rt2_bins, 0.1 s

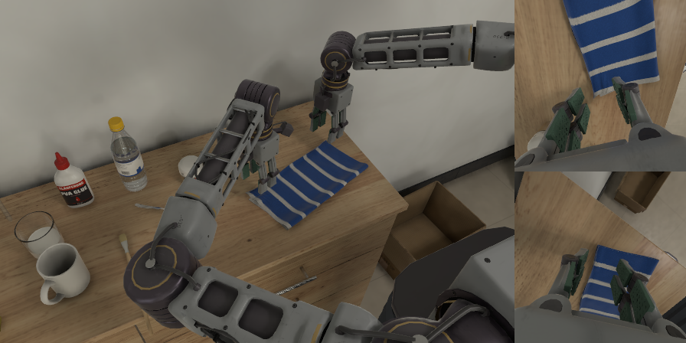R 687 -58 937, 0 1 -100, -96 -29 0, 50. L 611 179 937, 0 0 -100, -95 -30 0, 50. Camera 2 458 1707, 61 -27 -75, -42 -91 -1

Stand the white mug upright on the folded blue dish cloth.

0 128 128 135 128 128 128 133 128 128 135 128 128 128 133
